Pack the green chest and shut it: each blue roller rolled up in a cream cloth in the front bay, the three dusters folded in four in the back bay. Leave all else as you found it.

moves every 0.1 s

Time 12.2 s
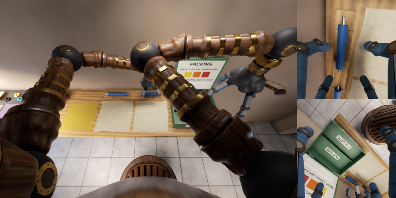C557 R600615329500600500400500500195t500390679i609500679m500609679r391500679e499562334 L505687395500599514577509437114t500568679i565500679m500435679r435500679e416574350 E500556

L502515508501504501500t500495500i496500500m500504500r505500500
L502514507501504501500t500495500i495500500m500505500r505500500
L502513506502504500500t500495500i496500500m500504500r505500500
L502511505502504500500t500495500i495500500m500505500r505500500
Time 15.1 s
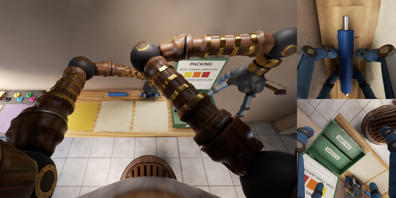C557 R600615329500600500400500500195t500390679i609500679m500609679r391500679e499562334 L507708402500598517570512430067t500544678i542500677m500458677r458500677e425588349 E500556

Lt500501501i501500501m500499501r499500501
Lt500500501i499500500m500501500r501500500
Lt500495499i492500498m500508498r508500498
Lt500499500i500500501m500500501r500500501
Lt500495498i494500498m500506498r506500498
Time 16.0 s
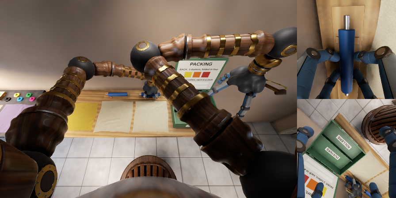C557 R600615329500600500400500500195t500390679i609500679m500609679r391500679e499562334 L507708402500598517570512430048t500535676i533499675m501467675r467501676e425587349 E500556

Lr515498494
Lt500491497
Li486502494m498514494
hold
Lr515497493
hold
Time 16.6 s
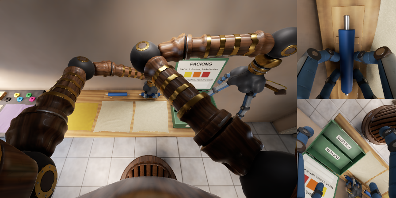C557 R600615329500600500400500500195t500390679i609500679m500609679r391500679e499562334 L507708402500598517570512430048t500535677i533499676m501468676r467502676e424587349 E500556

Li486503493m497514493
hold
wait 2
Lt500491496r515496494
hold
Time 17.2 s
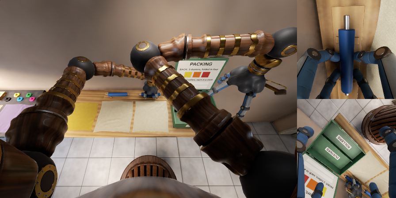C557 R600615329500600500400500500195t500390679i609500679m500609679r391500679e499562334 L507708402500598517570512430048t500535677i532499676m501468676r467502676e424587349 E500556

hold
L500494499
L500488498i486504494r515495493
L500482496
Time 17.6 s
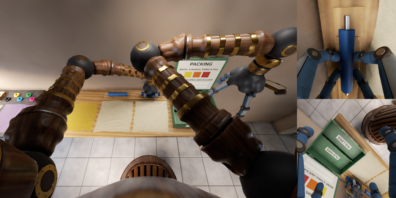C557 R600615329500600500400500500195t500390679i609500679m500609679r391500679e499562334 L507705402500598517570512430048t500535677i532499676m501468676r467501677e424586349 E500556

L500481494e494494500
L500481493
L500484492m496513494
L500487487499500500500
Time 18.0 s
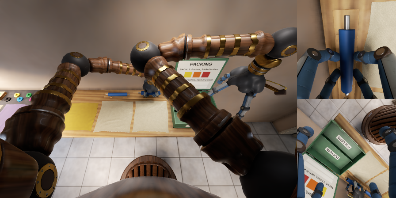C557 R600615329500600500400500500195t500390679i609500679m500609679r391500679e499562334 L507698399500598518570512430048t500535677i533499676m501468676r467501677e421582350 E500556

L500491481497500500500
L500492474497500500500
L500493467497500500500
L500494462497500500500
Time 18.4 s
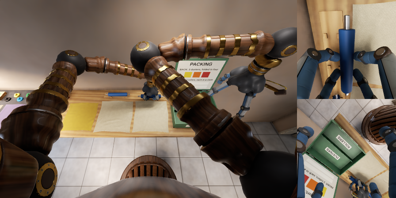C557 R600615329500600500400500500195t500390679i609500679m500609679r391500679e499562334 L507695387500599513570509429048t500535677i533499676m501468676r467501677e417580349 E500556

L500495460497500500500i486505494m495513494r515494493
L500496460496500500500
L500497461496500500500
L500500463497500501500
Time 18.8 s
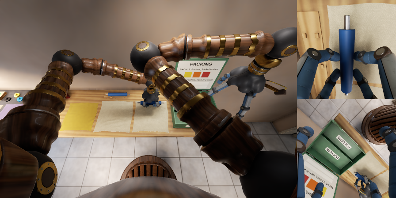C557 R600615329500600500400500500195t500390679i609500679m500609679r391500679e499562334 L506695370501600509570506429048t500535677i533500676m501468676r467501677e413579349 E500556

L500503463497500501500
L501506461496500500500
L500508461496500500500
L500510464497500500500e499514497
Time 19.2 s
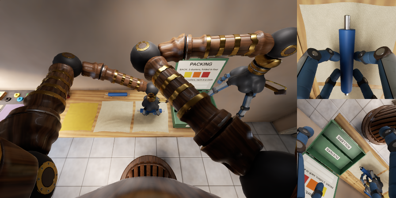C557 R600615329500600500400500500195t500390679i609500679m500609679r391500679e499562334 L506698353500600504570503429048t500535677i533500676m501468676r467501677e413582348 E500556

L500511468497500500500e498517496
L500511474497500500500e500514497
L500510482497500500500
L500508489i486506494m494513494r515493493
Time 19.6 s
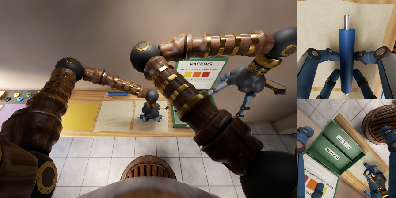C557 R600615329500600500400500500195t500390679i609500679m500609679r391500679e499562334 L506703344500600500570500429048t500535677i533500676m501468676r467501677e412587347 E500556

L500507493
L500507495
L500507497
L500506498
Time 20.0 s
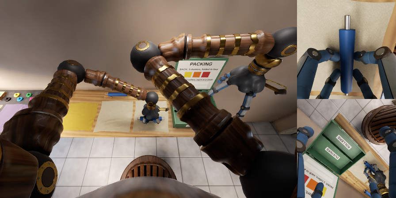C557 R600615329500600500400500500195t500390679i609500679m500609679r391500679e499562334 L506707342500600500570500429048t500535677i533500676m501468676r467501677e413590346 E500556

L500505497
L500504497
L500502498
L500500499m493514494
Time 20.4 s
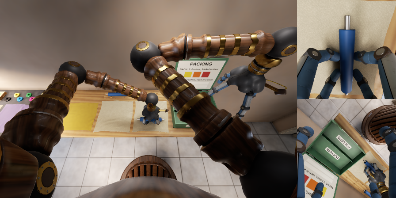C557 R600615329500600500400500500195t500390679i609500679m500609679r391500679e499562334 L506709342500600500570500429048t500535677i533500676m501467676r467501677e413591346 E500556

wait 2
Rt500502501i497500501m500497501r503500501
Rt500509503i487500504m500487504r513500504
Rt500502501i497500501m500497501r503500501
Rt500508502i488500503m500488503r512500503
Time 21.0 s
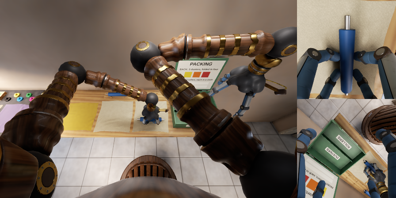C557 R600615329500600500400500500187t500395681i602500681m500602681r398500681e499562334 L506709342500600500570500429048t500535677i533500676m501467676r467501677e413591346 E500556

Rt500497498i505500498m500505498r495500498
Rt500502500i497500501m500497501r503500501
Rt500496498i506500497m500506497r494500497 Lm492514493r515493493
Rt500504500i497500500m500497500r503500500
Rt500511501i486500502m500486502r514500502
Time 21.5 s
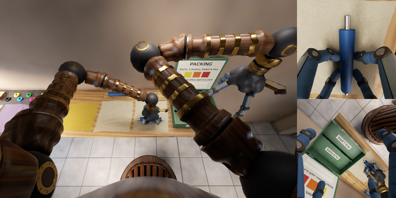C557 R600615329500600500400500500187t500396680i602500680m500602680r398500680e499562334 L506709342500600500570500429048t500535677i533500676m501467676r467501677e413591346 E500556

Rt500502499i500500498m500500498r500500498 L500500499
Rt500506500i495500501m500495501r505500501
Rt500494498i508500497m500508497r492500497
Rt500498499i502500499m500502499r498500499 Li487507494m492513494r514492493
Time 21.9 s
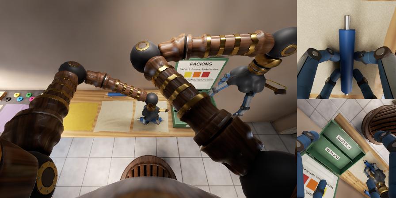C557 R600615329500600500400500500174t500403680i597500681m500597681r403500681e499562334 L506709342500600500570500429048t500535677i533500676m501467676r467501677e413591346 E500556

Rt500504500i493500500m500493500r507500500
Rt500503500i498500499m500498499r502500499 L500501499t500496498i494503497m496506497r507496497
Rt500507501i496500501m500496501r504500501 Lt500500501i499500500m500501500r501500500
Rt500512501i488500502m500488502r512500502 Lt500501500i501500500m500499500r499500500
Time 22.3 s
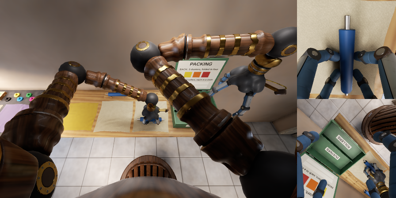C557 R600615329500600500400500500171t500404680i595500680m500595680r405500680e499562334 L506709342500600500570500429049t500536677i533499676m501467676r466501677e413591346 E500556

Rt500499500i500500499m500500499r500500499 Lt500502500i501500500m500499500r498500500
Rt500506501i487500501m500487501r513500501 Li502501500m499498500r498499500
Rt500494499i507500498m500507498r493500498 Lt500502500
hold
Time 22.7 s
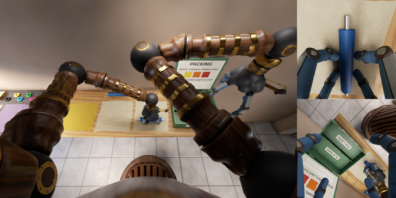C557 R600615329500600500400500500156t500410681i586500681m500586681r414500681e499562334 L506709342500600500570500428053t500538677i535499676m502465676r464501677e413591346 E500556

L500500499i501501500r499499500
Rt500498499 Lm499499500r499499500
hold
Rt500504500i500500499m500500499r500500499 Lt500502500i503501500m499496500r496499500
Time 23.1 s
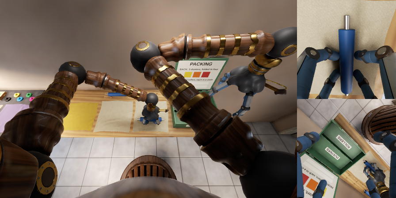C557 R600615329500600500400500500170t500405679i595500679m500595679r405500679e499562334 L506709342500600500570500429055t500538677i536499677m501464676r463501677e413591346 E500556

Rt500507501i494500501m500494501r506500501 Lt500501500m499496500
Rt500502500i499500500m500499500r501500500 Lt500501500m499498500r498500500
Rt500502500i496500501m500496501r504500501 Lt500501501i503500501m500498501r498500501
Rt500508500i488500501m500488501r512500501 Lt500506501i507500501m500494501r494500501
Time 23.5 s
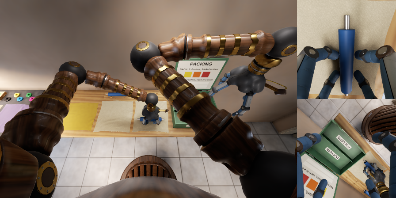C557 R600615329500600500400500500163t500409679i592500680m500592680r408500680e499562334 L506709342500600500570500429060t500540677i539500677m500461677r460501677e413592346 E500556

Rt500499500i501500500m500501500r499500500 Li507500502m500493502r494500502
Rt500507500i487500500m500487500r513500500 Lt500505501i506500501r494500501
Rt500496500i504500499m500504499r496500499 Lt500503501i503500501m500496501
Rt500498499 L500498499t500503501i503500501m500497501r497499501
